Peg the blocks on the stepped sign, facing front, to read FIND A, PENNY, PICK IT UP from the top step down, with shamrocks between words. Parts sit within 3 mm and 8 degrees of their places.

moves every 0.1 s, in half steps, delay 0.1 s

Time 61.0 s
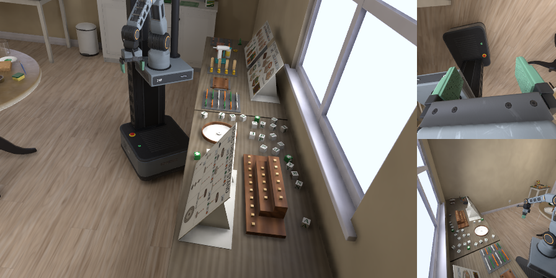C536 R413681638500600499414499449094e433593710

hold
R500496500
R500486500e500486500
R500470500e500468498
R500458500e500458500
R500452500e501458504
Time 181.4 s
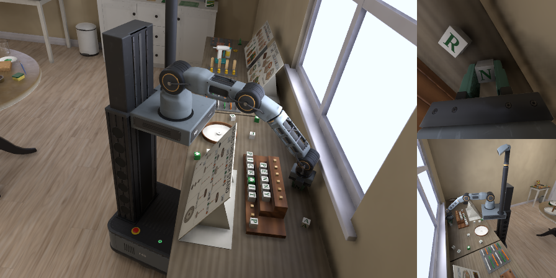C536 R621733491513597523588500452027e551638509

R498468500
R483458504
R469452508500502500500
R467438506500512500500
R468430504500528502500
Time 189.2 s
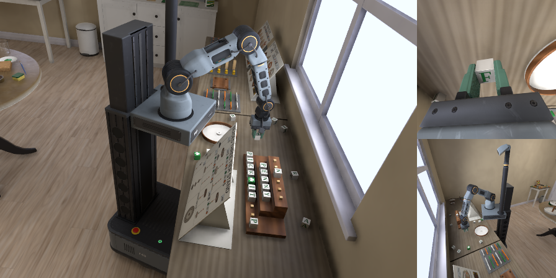C536 R583722564500600500401500487027e545598555

R517464401500420500500
R517464401500420500500
R517464401500420500500
R519464401498420500500
R519464401498422500500
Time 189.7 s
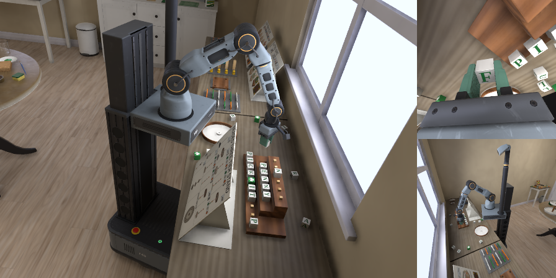C536 R587712536500600501438501422027e542592538

R518466399500430500500
R517470403500442500500
R514482424500464500500
R508494451500486500500
R504500476
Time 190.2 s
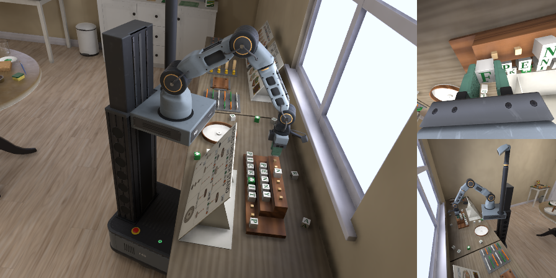C536 R591704512500600500489500401027e539591525

hold
hold
hold
hold
R498514500500498500500
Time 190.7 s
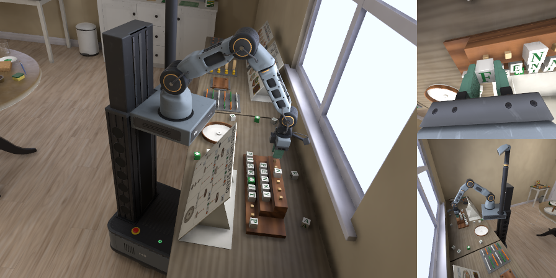C536 R592704507500600500492500400027e539591523

R498528500
R500528500
R500524500
R500520500
R500520500
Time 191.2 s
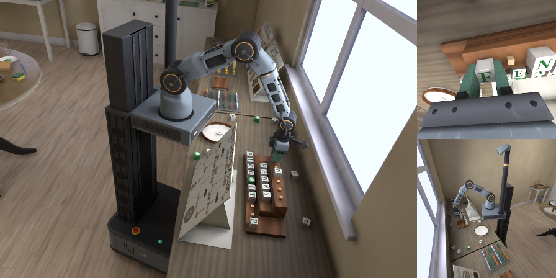C536 R592709507500600500493500400027e541595522

R500512500
hold
R500504500500500500500
hold
R500504500500500500510
R500502500500500500506
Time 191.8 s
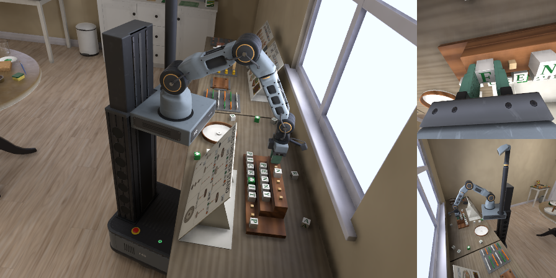C536 R592712507500600500493500400027e542596522

hold
hold
R500500500
hold
hold
hold
